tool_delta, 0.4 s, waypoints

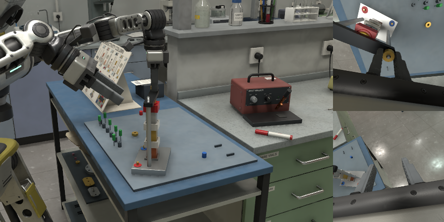R -110 263 826, 78 62 8, 11 0 -99, 55. L -38 350 1188, 0 100 0, -8 0 100, 23. Base. Camera 607, 0 34 94, 100 0 0

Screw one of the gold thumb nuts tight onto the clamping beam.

R500500500 L500500500500500511477 B500500500
